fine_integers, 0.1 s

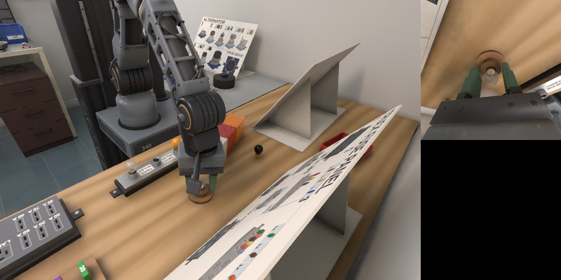R 490 -73 902, -1 0 -100, -61 -79 1, 42. Base. Camera 765 -315 1283, -58 57 -58, 69 72 2
48954,-7267,90153,29716,-10111,-232,4215,0,0,0

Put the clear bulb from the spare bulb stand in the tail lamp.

48957,-7268,90111,29720,-10117,-204,1815,-3,-1,-1
